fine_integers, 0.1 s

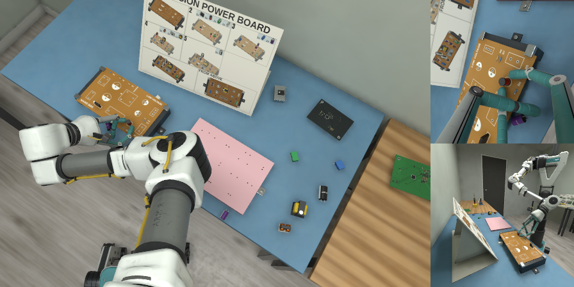R 569 -51 57, 49 -49 -72, -51 51 -69, 49, tips 0 54 154, 17 9 199, -17 10 199. Base. Camera 160 -290 983, 34 -3 -94, -1 -100 3
56897,-5113,5700,-10213,24736,-9917,4867,0,5359,15393,1670,926,19924,-1697,965,19896,0,0,0

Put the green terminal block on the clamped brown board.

56895,-5104,5668,-10216,24738,-9914,4896,0,5368,15380,1768,1122,20072,-1407,1012,20001,-2,-13,-1
